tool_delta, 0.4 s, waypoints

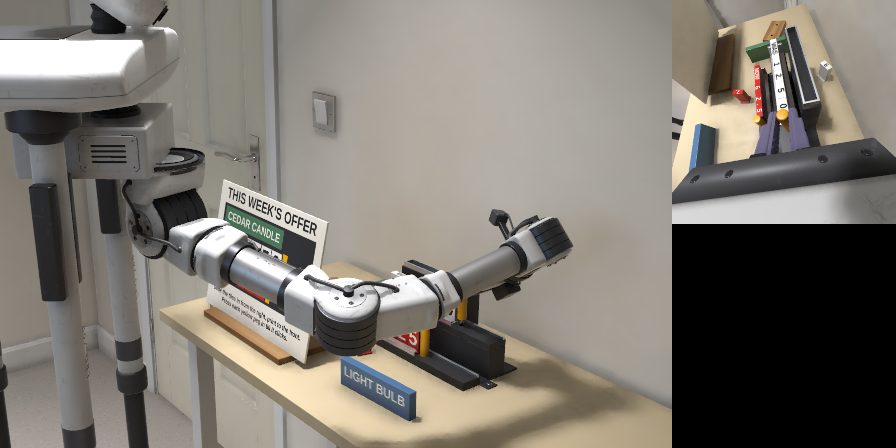R 227 616 1506, -47 63 62, 80 0 60, 14. Base. Camera 753, 0 31 95, 100 0 0

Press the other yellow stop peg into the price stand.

R488500510501500500486 B500500500
